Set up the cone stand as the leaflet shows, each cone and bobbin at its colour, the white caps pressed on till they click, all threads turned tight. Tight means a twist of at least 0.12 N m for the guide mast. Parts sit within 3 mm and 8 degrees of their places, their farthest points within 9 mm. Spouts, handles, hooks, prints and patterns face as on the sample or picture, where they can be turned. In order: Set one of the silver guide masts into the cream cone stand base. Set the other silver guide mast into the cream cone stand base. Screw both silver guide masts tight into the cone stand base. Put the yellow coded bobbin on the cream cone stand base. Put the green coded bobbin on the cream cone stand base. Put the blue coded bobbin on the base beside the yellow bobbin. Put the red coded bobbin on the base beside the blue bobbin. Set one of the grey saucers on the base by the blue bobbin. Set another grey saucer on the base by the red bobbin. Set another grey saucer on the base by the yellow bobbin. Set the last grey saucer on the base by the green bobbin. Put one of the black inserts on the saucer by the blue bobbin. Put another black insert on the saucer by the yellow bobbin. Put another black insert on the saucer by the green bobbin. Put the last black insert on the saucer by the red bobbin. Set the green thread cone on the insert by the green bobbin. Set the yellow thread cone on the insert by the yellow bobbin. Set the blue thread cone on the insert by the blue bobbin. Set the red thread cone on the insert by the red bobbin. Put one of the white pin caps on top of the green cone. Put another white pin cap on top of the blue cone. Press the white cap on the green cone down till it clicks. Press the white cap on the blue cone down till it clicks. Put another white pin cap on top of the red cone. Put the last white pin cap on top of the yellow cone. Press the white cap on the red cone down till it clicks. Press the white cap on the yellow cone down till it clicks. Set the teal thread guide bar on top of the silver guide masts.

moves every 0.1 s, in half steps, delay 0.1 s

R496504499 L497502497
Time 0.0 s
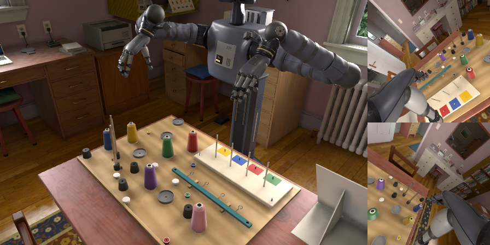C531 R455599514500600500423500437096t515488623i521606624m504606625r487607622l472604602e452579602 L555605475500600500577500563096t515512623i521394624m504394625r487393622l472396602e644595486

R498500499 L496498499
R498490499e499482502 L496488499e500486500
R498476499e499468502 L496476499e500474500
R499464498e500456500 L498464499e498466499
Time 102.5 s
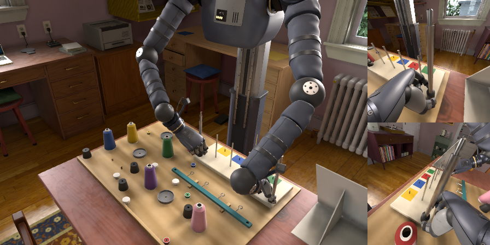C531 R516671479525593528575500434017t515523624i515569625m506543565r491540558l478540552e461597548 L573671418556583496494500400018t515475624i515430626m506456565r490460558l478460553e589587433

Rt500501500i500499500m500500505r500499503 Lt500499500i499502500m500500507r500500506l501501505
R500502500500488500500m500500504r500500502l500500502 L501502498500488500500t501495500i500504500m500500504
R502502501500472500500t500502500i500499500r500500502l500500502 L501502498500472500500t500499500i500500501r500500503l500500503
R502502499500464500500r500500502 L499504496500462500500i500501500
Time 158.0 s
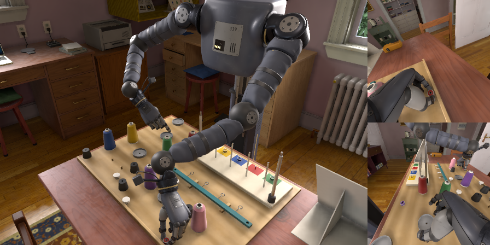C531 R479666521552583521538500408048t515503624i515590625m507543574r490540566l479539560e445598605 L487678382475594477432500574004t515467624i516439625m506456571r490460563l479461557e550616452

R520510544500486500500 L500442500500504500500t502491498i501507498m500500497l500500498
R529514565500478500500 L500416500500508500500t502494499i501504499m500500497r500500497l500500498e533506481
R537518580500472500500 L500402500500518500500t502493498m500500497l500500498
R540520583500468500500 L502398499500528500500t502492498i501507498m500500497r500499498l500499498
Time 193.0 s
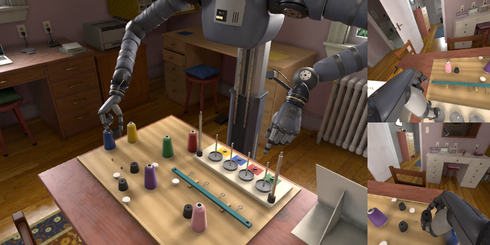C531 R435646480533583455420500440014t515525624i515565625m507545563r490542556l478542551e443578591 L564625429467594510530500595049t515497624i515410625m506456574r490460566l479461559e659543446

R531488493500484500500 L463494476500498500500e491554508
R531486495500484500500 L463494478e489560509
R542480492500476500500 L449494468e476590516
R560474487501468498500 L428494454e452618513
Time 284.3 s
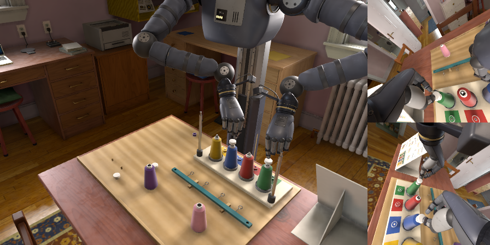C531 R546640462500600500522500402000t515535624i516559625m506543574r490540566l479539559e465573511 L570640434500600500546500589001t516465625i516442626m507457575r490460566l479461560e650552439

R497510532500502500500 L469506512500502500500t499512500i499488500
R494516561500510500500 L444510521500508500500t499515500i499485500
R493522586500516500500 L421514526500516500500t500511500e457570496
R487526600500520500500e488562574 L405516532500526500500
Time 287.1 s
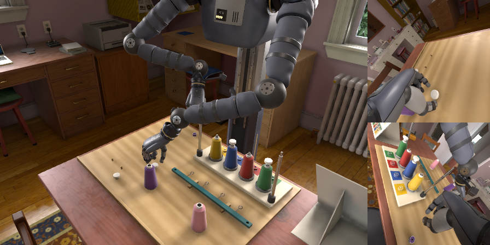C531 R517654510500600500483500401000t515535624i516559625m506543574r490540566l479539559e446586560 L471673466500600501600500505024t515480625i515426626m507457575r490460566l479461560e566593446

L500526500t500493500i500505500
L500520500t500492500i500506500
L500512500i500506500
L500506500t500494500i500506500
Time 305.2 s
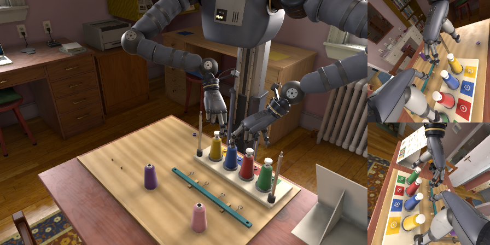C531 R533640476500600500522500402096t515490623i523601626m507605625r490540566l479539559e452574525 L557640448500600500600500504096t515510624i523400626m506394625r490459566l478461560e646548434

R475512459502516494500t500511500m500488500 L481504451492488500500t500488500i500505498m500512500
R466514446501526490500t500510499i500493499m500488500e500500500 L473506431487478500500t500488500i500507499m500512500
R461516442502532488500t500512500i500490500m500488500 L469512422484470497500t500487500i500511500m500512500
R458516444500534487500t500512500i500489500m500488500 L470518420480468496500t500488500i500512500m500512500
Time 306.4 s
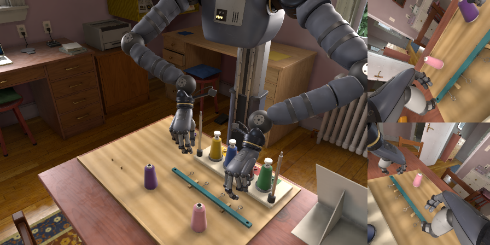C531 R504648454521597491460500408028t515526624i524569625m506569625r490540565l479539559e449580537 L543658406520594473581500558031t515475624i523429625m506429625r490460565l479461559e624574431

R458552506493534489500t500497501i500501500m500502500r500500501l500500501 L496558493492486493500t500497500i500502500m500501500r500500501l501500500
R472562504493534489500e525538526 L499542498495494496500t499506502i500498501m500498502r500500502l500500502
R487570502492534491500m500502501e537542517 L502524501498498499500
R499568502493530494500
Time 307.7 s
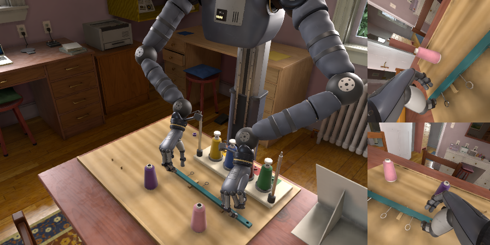C531 R494671455525593472427500432029t515525624i523569625m506570625r490540566l478539560e460595547 L542671403527591470574500568030t515475624i524431625m506431626r490460566l478461560e615584435

R499530502 L499528502
R500526500500500500500t500505500i500497500m500495500 L498526499t500495500i500504500m500505500
R500518500i500496500 L499522502t500494500i500505500m500506500
R500512500t500505500m500494500 L502512501t500494500i500505500m500506500
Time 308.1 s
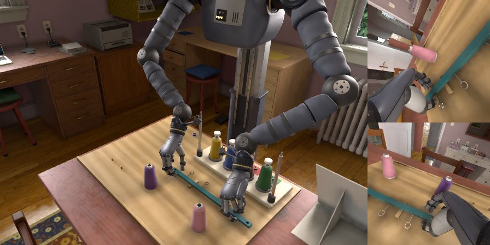C531 R494676455526593473426500432025t515527624i523568625m506567626r490540566l478539560e462597547 L542677403528591470574500568025t515473625i524433626m506433626r490460566l478461560e613586436

Rt500504500i500496500m500494500 Lt500495500i500505500m500506500
R500504500t500504500i500496500m500494500 L500504500t500495500i500505500m500506500
Rt500504500i500496500m500494499 Lt500495500i500506500m500506500
Rt500499500i500496500m500499499 Lt500500499i500506500m500500499
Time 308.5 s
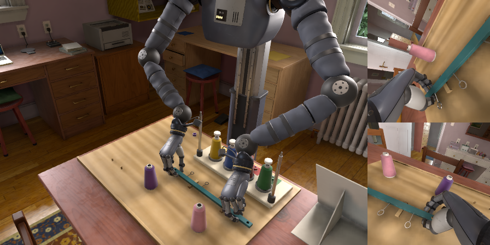C531 R494677455526593473426500432015t515531625i523563625m506561626r490540566l478539560e463598547 L542677403527591470574500568014t515468625i524439626m506439626r490460566l478461560e613587436

R500504500i500496500m500500499 Lt501494498i500502499m500504498l501500499
Ri500496500 Lt502487496i499504498m500507497r500500498l501499498
Rt500505499i500500499m500498499 Lt502480494i498506497m500509496r500500497l501500497
Rt501512497i499498499m499495498r500500498l501500498 Li498507497r500500497l501500497
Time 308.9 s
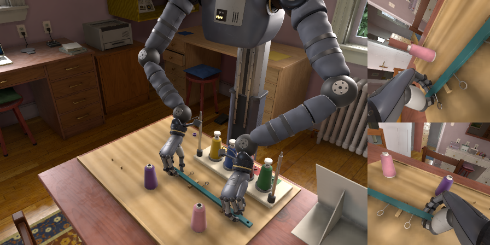C531 R494677455526593473426500432015t515530625i524559625m507561625r490540566l478539560e463598547 L542677403528591470574500568013t515468624i524440625m507440626r490460565l479461558e613587436

R500502500t501518495i499495498m499492497r500500497 Li499508497m499509496r500500497
R500492500t501518495i499492498m499491497r500500497l501501497e495484496 L500492500r500500497l500500498e501486498
R500476500t501516495r500500497e495468496 L500476500r500500497l500500498e501470498
R498460499m500491496r500500497l501500498e494456498 L498458499r500500497l500500498e501456496
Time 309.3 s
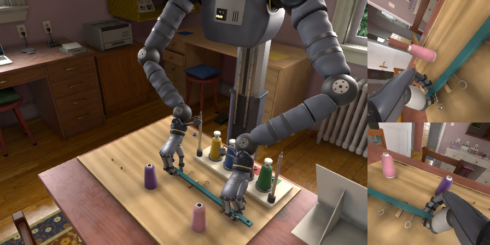C531 R494676455526593473426500432012t515533624i524560625m506560625r490540563l479540557e463597547 L542676403528591470574500568012t515467625i524440625m506440626r490460561l479461555e613586436

R500452500r500500497l500500498e494454500 L500452500e503452497
R500452500r500500497l500500498e496454501 L500452500r500499497l500499498e505454497
R500462500e500458500 L500462500e500458500
R500480500r500501497l500501498e502468499 L500480500e498468501
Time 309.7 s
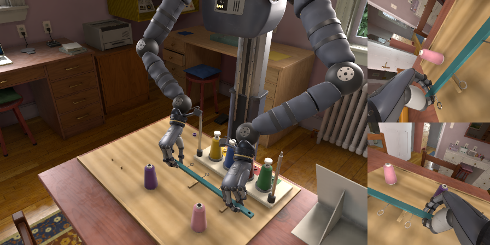C531 R494665455525593473426500432012t515533624i524560625m506560625r490540559l479540554e462587546 L542665403527591470574500568012t515467625i524440625m506440626r490459558l479460553e613576436

Lr499499499l500499499
hold
Rr499501499l500501498
Lr500498499l500499499
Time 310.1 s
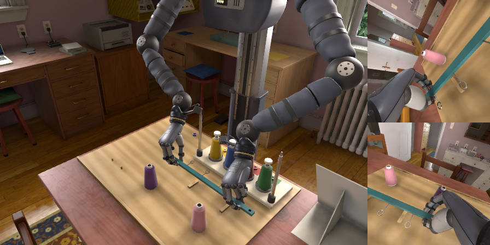C531 R494664455526593473426500432012t515533624i524560625m506560625r490541557l478541552e463584546 L542664403528591470574500568012t515467625i524440625m506440626r490458557l478459552e613573436

hold
R500494500r500501499 L500494500
R500482500 L500482500
R500460500 L500460500
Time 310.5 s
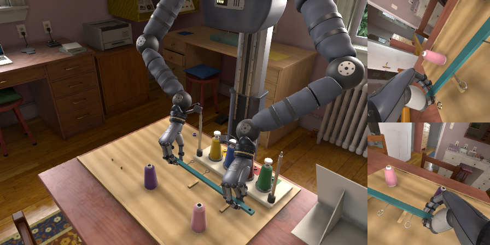C531 R494663455526593473426500432012t515533624i524560625m506560625r490542556l478542551e462583546 L542663403528591470574500568012t515467625i524440625m506440626r490457556l478458551e613573436

R500434500 L500434500
R500416500e460470503 L499416502
R502408501e459464498 L501408502
R505412506e466468500 L505412504
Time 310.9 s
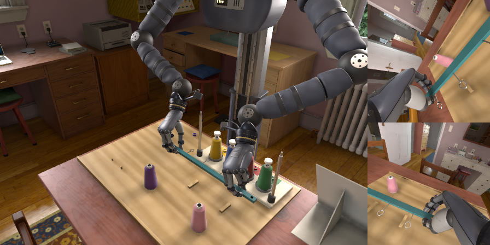C531 R494648455525593472426500432012t515533624i524560625m506560625r490542556l478542551e457580548 L542648404527591470574500568012t515467625i524440625m506440626r490457556l478458551e618567433

R512422510e474476503 L512422510
R523434520e482486503 L521432521
R536440532e490494505 L535440531
R548444543e498500508 L548444543
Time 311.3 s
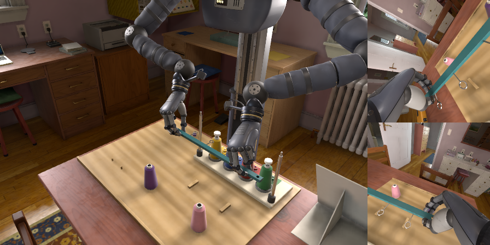C531 R498631458525593473426500432012t515533624i524560625m506560625r490542556l478542551e451575548 L545631407527591470574500567012t515467625i524440625m506440626r490457556l478458551e624558430

R559448553e507508506 L559448553
R566454559e515514505 L564454557
R570462560e521520500 L566462559
R561474554e524520497 L559474553
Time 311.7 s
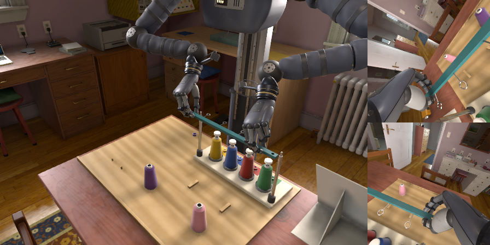C531 R510620470525593472426500432012t515533624i524560625m506560625r490542556l478542551e452576550 L558620418527591470574501567012t515467625i524440625m506440626r490457556l478458551e636549431

R546492541e523518499 L546492541
R528508525e516512501 L528508525
R512522510 L511520512
R501522502 L501522502
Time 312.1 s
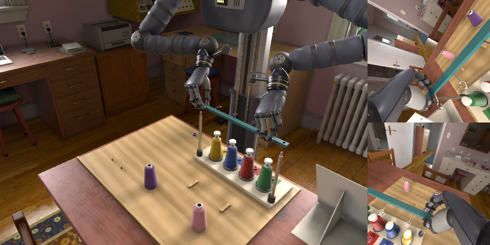C531 R519618478525593472426500432012t515533624i524560625m506560625r490542556l478542551e456580550 L566618426527591470574501567012t515467625i524440625m506440626r490457556l478458551e643543434

hold
R500504500
hold
hold
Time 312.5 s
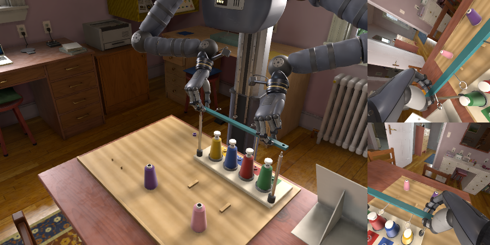C531 R519620478526593473426500432012t515533624i524560625m506560625r490542556l478542551e457581551 L566620426528591470574500568012t515467625i524440625m506440626r490457556l478458551e642544434

R500504500 L500504500
R498508499 L498508499
R498512499500502500500 L498512499
R500514500 L498514499
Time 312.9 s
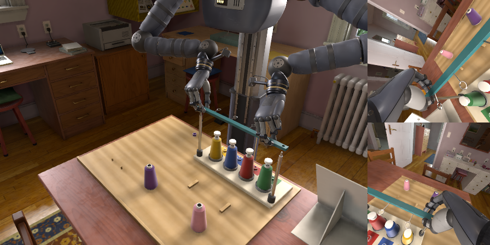C531 R519621478525593472426500432012t515533624i524560625m506560625r490542556l478542551e457581551 L566621426528591470574500568012t515467625i524440625m506440626r490457556l478458551e642545434

R500512500 L500512500
R500510500 L500512500
R500512500 L500512500
R500514500 L500514500
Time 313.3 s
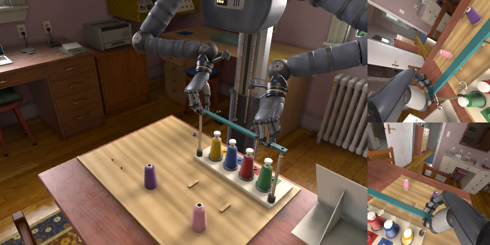C531 R519623477525593472426500433012t515533624i524560625m506560625r490542556l478542551e457582552 L566623426528591470574500568012t515467625i524440625m506440626r490457556l478458551e642546434

R500516500 L500514500
R500516500 L500516500
R500514500 L500514500
R499512502 L500510500
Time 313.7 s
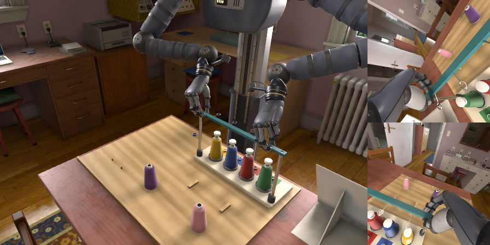C531 R519626477525593472426500433012t515533624i524560625m506560625r490542556l478542551e458582553 L566626426528591470574500568012t515467625i524440625m506440626r490457556l478458551e641548435

L500506500
R500504500
hold
hold
R500506500t503520493i498490496m499489495r500501500 L500506500t503477492i498510497m499511496
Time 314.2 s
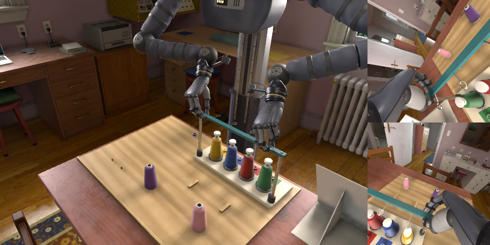C531 R519627478525593472426500433012t515533624i524560625m506560625r490542556l478542551e458582553 L566627426528591470574500568012t515467625i524440625m506440626r490457556l478458551e641548435

R500510500t504530487i497485494m499484492 L500512500t505467485i497515494m499516492
R500516500t505534484i497483493m499483491e499498498 L499518502t505464482i497517493m499518491
R499524502t504535484i497482493m498482491e499498498 L499522502t506464482i497518493
R500526500 L500526500502502501500m499518491
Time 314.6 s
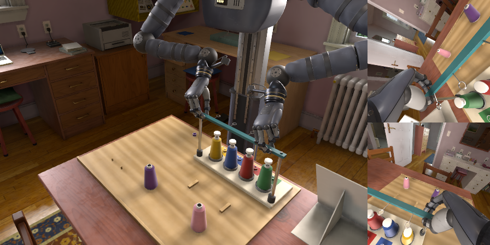C531 R519628477525592471426500433010t516534624i524559625m508559625r490543556l478542551e458582553 L566628426527591469574501568011t514466624i524441625m506441626r490457556l478458551e641549435

R500530500t504535483i497483493m500483492 L500528500
L502528499
hold
Lt507465483
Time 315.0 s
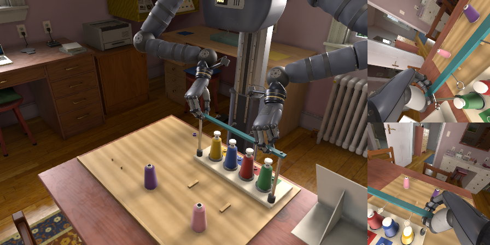C531 R519629478526592471426499433009t519535624i524561625m509559625r490543556l478542551e458582553 L566629426527591468574502567010t512466624i523442625m505441625r490457556l478458551e640549435

hold
L502524499
R502514494 L502516499
R502508494t500526489i497486495m496487494 L502508499t506472489i498512495m501514494
R502504494t500509497i499495498m498496498 L501504498t502490497i499505498m500505498
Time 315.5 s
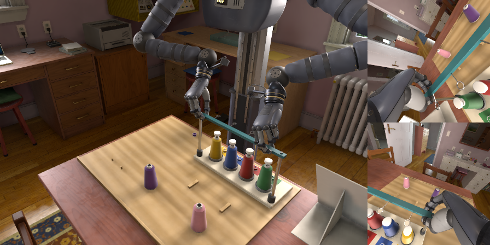C531 R519629478526592471426500433009t519535624i524561625m509559625r490543556l478542551e458582553 L566629426527591468574501567010t512466624i523442625m505441625r490457556l478458551e640549435

R501502496t500499500i500501500m501500500 L501502498t499501500i500500499m499500500
R501502496t501498500i500502500m502502500 Lt499502500i500499500m499498500
R501500498t501498500i500503500m501503499 L500502500t499503500i500498500m500497500
R501500498t500497500i500504500m501504499 Lt499503499i500497500m500496500
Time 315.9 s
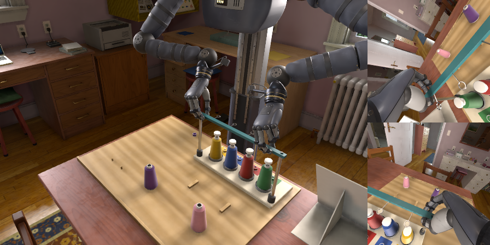C531 R519629478526593472426500433014t519533624i524562625m509560626r490543556l478542551e458582553 L566628426527591470574500567014t512469624i524440625m504439625r490457556l478458551e641549435

R501500498t498488500i500511500m500514499r500498503l500499504 L502500501t501511500i500488500m500488500r500502503l501502504
R500492500t497480500i500518500m499520500r500497504l500499503 L500490500t502518500i500481500m501481500l500501503
R496482501t497476500i500523500m498524500r500498506l501498506 L498478499t503523500i500476500m501476500r500502506l501502506
R485470502i499515500m498515500l500499503 L493460494i500483500m501484500l500501503
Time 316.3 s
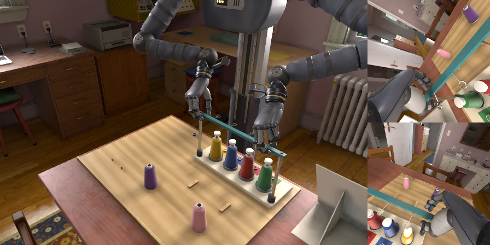C531 R519628477525593472426500433038t517521624i524574625m509574625r490541559l478541554e458582553 L566627426527591470574500567037t513479624i524428625m505427625r490459558l478460553e641548435

R468462503t499491500m498507500l500500503e470476503 L485446487t501509500m501492500l500500503
R449454503r500500502l500500502e455462512 L479436481r500500502l500500502
R432450503i500501500r500500502e448454522 L477436480r500500502
R430452504r500500502e448452528 L480452484r500500502
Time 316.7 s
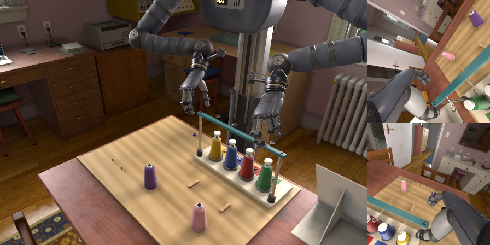C531 R513619478525593472426500433069t515504624i523589625m507589625r490540563l478540558e452578554 L563616423527591470574500567070t515496624i524411625m506411625r490459563l478460558e642543433

R436456506r500500502l501500501 L488470490r500500502l501500501
R453468503 L495488496
R472482502
R487494500 Lr500500501
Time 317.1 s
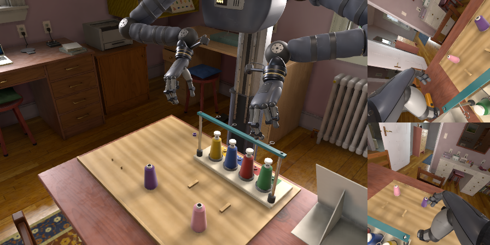C531 R499610479525593472426500433070t515504624i524589626m507589625r490540566l479540559e443569560 L560608421527591470574500567070t515496624i524411625m506411625r490459565l479461559e641541432

hold
L500502500
hold
hold
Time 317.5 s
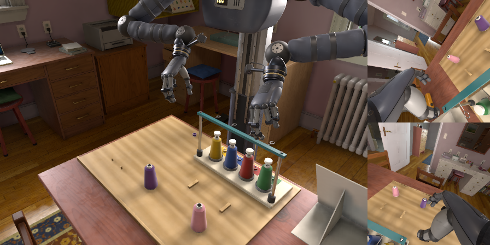C531 R498608478525593472426500433070t515504624i524589626m507589625r490540566l479540559e442567561 L560608421527591470574500567070t515496624i524411625m506411625r490459566l479461559e641541432

hold
hold
hold
hold
